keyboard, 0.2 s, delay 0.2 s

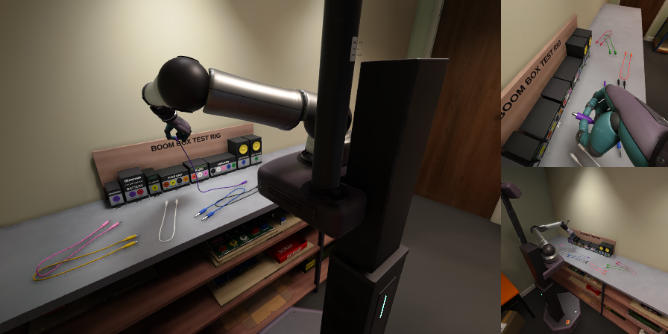R -310 245 900, -43 85 30, 79 20 57, 0, tips 18 36 106, 19 56 108, 6 46 62, -10 43 56, -22 42 51. Base. Camera 515, -1 38 92, 100 3 0

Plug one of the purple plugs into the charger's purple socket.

> a1 s1 B 2 36 0.0
